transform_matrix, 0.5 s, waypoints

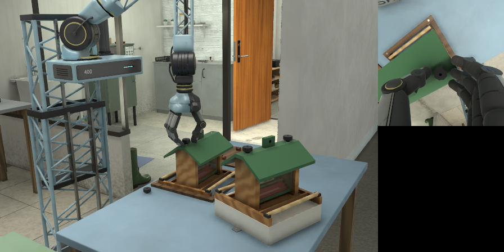R 548 94 201, 0 0 -100, -49 -87 0, 40, tips 0 -33 176, 30 29 178, 0 30 179, -30 29 178. Base. Camera 1483 -933 609, -65 72 -25, 75 66 -3
matrix: 0.871 -0.491 0.004 0.548 -0.491 -0.871 -0.005 0.094 0.006 0.002 -1.000 0.201; gripper: 0.040; thumb: 0.000 -0.033 0.176; index: 0.030 0.029 0.178; middle: 0.000 0.030 0.179; ring: -0.030 0.029 0.178
base: 0.000 0.000 0.000

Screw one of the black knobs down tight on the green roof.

matrix: 0.876 0.482 0.004 0.549 0.483 -0.876 -0.004 0.095 0.002 0.005 -1.000 0.202; gripper: 0.039; index: 0.030 0.030 0.178; ring: -0.030 0.029 0.179
